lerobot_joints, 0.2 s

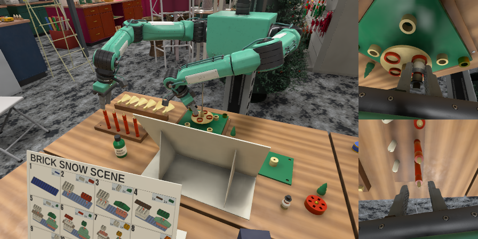R joints 98 35 -103 64 -95 88 -79, 763 -359 159, 8 -24 -97, 95 31 0, 36. L joints 95 0 -110 76 116 -97 -149, 512 -37 82, -37 34 -87, -66 -75 -1, 21. Torso joints 527. Base. Camera 1243 337 606, -69 -44 -57, -52 85 -3
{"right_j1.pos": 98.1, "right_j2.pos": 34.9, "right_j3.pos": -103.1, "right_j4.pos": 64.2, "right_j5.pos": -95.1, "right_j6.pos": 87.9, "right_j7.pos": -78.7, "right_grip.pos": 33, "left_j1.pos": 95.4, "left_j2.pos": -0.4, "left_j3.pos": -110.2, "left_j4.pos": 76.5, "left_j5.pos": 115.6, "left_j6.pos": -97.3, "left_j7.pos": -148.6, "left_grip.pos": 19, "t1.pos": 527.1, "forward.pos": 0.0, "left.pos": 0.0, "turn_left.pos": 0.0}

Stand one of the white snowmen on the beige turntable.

{"right_j1.pos": 98.1, "right_j2.pos": 34.9, "right_j3.pos": -103.1, "right_j4.pos": 64.2, "right_j5.pos": -95.1, "right_j6.pos": 87.9, "right_j7.pos": -78.7, "right_grip.pos": 33, "left_j1.pos": 95.4, "left_j2.pos": -0.3, "left_j3.pos": -110.2, "left_j4.pos": 76.6, "left_j5.pos": 115.6, "left_j6.pos": -97.3, "left_j7.pos": -148.6, "left_grip.pos": 0, "t1.pos": 527.1, "forward.pos": 0.0, "left.pos": 0.1, "turn_left.pos": 0.0}
